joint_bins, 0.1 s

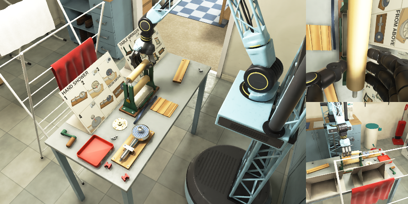R joints 9 28 13 113 -6 33 7, 693 27 249, 13 5 -99, 99 -2 13, 36, tips 0 -32 175, 30 28 178, 0 28 178, -30 27 178. Torso joints 583. Camera 64 1009 1160, 34 -60 -73, -87 -49 0

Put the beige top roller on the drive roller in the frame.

128 129 128 129 128 127 128 36 128 128 128 128 128 128 128 128 128 128 128 128 128
